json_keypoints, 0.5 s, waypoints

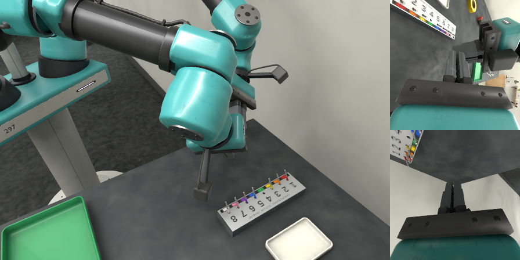R 814 -9 98, -1 53 -85, -90 -37 -22, 2. L 808 32 120, 43 -75 -50, -33 -65 69, 3. Camera 995 -351 467, -46 62 -64, 83 56 -6
{"right": {"points": [815.9, -72.9, 199.8, 824.1, -5.0, 100.6, 804.3, -13.1, 95.8]}, "left": {"points": [756.0, 121.8, 179.4, 804.0, 24.1, 127.6, 811.6, 39.1, 111.6]}}

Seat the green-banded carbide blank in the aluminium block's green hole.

{"right": {"points": [815.9, -72.9, 199.8, 830.8, -2.2, 102.3, 797.6, -15.8, 94.2]}, "left": {"points": [755.9, 121.7, 179.3, 804.5, 25.0, 126.5, 811.1, 38.0, 112.7]}}
